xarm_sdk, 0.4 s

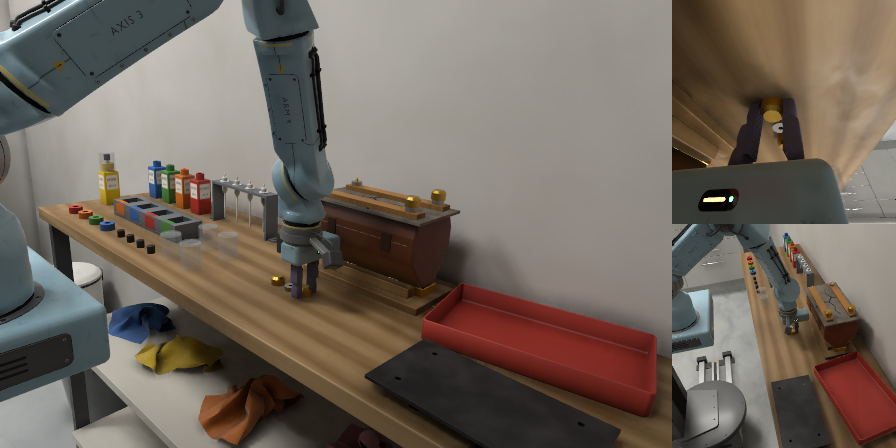R 486 -128 15, -1 0 -100, -100 -1 1, 23. Base. Camera -27 -654 350, 72 63 -28, 67 -74 5
arm.set_servo_cartesian([486.5, -127.7, 14.9, 179.7, 0.1, -89.7])
arm.set_gripper_position(276)
base.move(0.0, 0.0, 0.0)

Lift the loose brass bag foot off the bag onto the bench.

arm.set_gripper_position(456)
base.move(0.0, -0.1, 0.0)
